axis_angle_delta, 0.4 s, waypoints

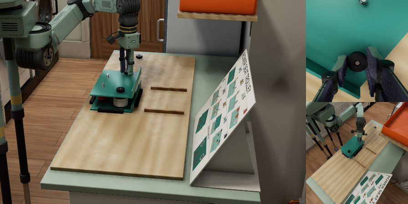R 569 27 96, 0 0 -100, -46 89 0, 27. Base. Camera 617 -1782 796, 2 91 -42, 100 -2 2

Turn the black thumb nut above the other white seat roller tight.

position: 0.0 0.1 0.0; rotation: 0.00 0.00 -1.00 26.2; gripper: 1.8
base: 0.0 0.0 0.0
